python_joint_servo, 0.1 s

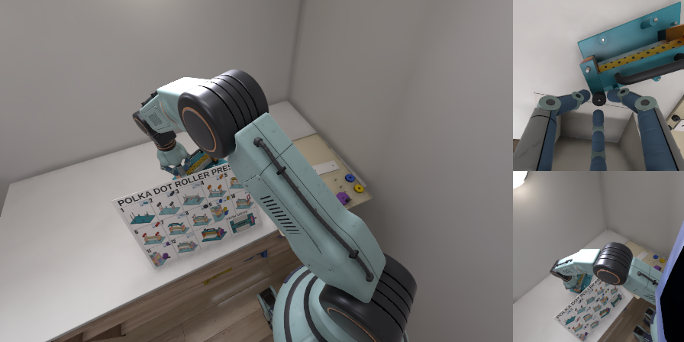R joints -24 45 74 -4 55 137, 548 243 122, 0 -1 -100, -36 -93 1, 30, tips 0 -23 147, 20 12 147, -20 11 147. Torso joints 290. Base. Head -26 54. Camera 37 178 732, 52 -25 -81, -44 -90 0
arm.servo_j([-0.411, 0.785, 1.290, -0.065, 0.965, 2.383])
arm.gripper.move(0.030)
arm.move_thumb(0.000, -0.023, 0.147)
arm.move_index(0.020, 0.012, 0.147)
arm.move_middle(-0.020, 0.011, 0.147)
torso.move(0.290)
base.move(0.000, 0.000, 0.000)
head.move(-0.452, 0.948)

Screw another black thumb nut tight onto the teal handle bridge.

arm.servo_j([-0.411, 0.786, 1.284, -0.063, 0.973, 1.884])
arm.move_middle(-0.020, 0.011, 0.146)
